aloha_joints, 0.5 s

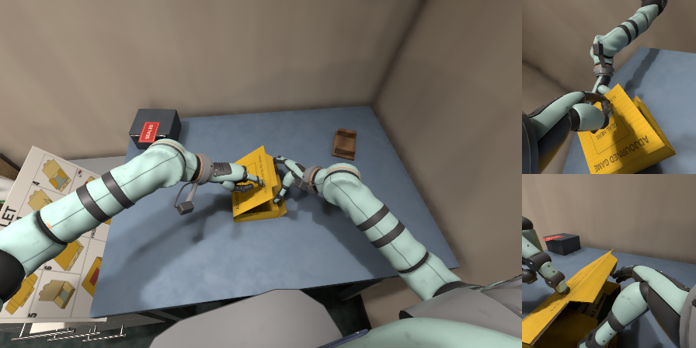R joints 3 28 -13 113 52 -56 60, 445 -168 834, 13 67 -73, 98 -17 1, 81, tips 13 -20 99, 18 98 99, 3 99 100. L joints 54 27 -59 93 91 -53 -14, 420 -80 875, 1 -24 -97, -4 97 -24, 0, tips 27 -66 79, 25 -91 102, 5 -34 54. Torso joints 274. Base. Head -17 50. Camera 114 -23 1390, 54 -19 -82, -29 -96 3
[0.944, 0.475, -1.034, 1.629, 1.582, -0.931, -0.248, 0.00, 0.027, -0.066, 0.079, 0.025, -0.091, 0.102, 0.005, -0.034, 0.054, 0.047, 0.490, -0.223, 1.977, 0.907, -0.980, 1.041, 1.00, 0.013, -0.020, 0.099, 0.018, 0.098, 0.099, 0.003, 0.099, 0.100, 0.274, 0.000, 0.000, 0.000, -0.296, 0.875]

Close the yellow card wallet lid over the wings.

[0.939, 0.469, -1.036, 1.619, 1.580, -0.927, -0.259, 0.00, 0.027, -0.065, 0.079, 0.024, -0.092, 0.102, 0.005, -0.034, 0.054, -0.025, 0.614, -0.161, 1.997, 1.034, -0.918, 0.971, 1.00, 0.013, -0.017, 0.099, 0.018, 0.095, 0.101, 0.004, 0.097, 0.101, 0.274, 0.000, 0.000, 0.000, -0.294, 0.874]
